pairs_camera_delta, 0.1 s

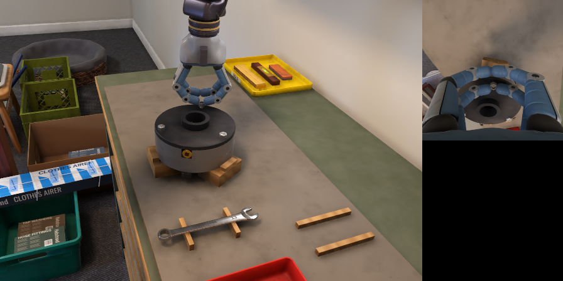R -22 -87 796, -5 83 56, 100 2 6, 0, tips 18 -8 130, 18 6 130, -18 13 131, -18 -11 130. Base. Camera 483, 4 -83 -56

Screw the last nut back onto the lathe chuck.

position x=+9 y=+2 z=-1 rotation rx=-1.2 ry=+23.2 rz=+15.7 thumb thumb_x=+0 thumb_y=+1 thumb_z=+0 index index_x=+0 index_y=-2 index_z=-1 middle middle_x=+0 middle_y=-4 middle_z=-2 ring ring_x=+0 ring_y=+3 ring_z=-1 | base forward=+0 left=+0 turn_left=+0.0
